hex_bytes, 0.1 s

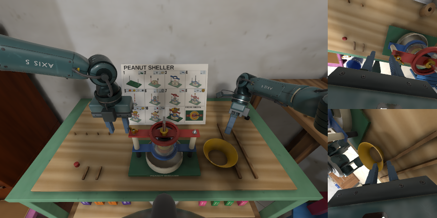R 271 452 399, -28 84 -47, 43 54 72, 25. L -149 355 319, 0 100 0, 100 0 0, 40. Base. Head 0 40. Camera 549, 0 64 77, 100 0 0

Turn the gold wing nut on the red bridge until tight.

800800800800800800C508498488017FD7FA711A2E800800800800800
